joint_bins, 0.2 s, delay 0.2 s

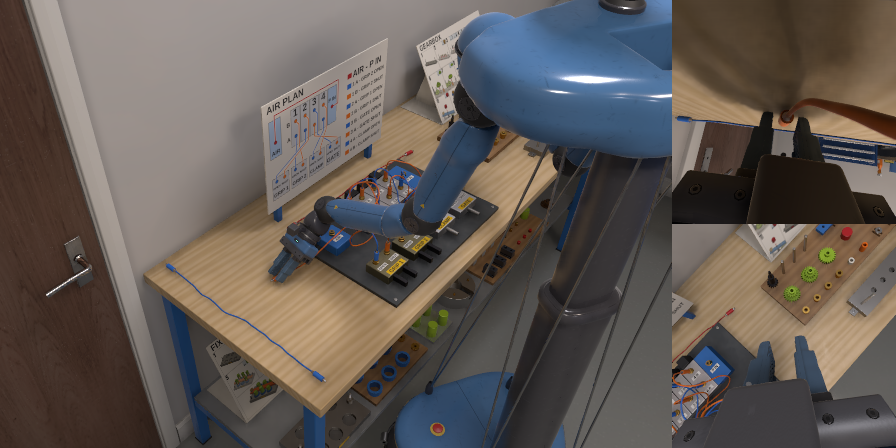R joints -10 18 124 -12 -109 11, 572 -176 365, 56 -10 -82, -15 -99 2, 24. L joints 32 9 61 -54 -68 -83, 352 579 20, -25 73 -64, -95 -32 1, 24. Torso joints 841. Base. Camera -840 854 1279, 70 -26 -66, -33 -94 2

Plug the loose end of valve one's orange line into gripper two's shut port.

128 128 127 128 128 128 66 128 129 126 128 128 129 66 128 128 128 128
